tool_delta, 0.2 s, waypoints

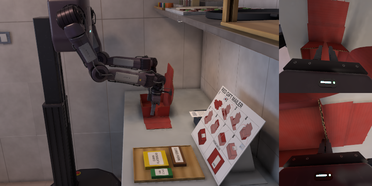R 59 648 1505, -19 98 -1, 6 0 -100, 2. L 68 602 1746, 1 100 0, 100 -1 6, 22. Base. Camera 680, -1 33 95, 100 3 0

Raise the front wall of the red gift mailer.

R499500503499501501528 L500498510501500500497 B500500500
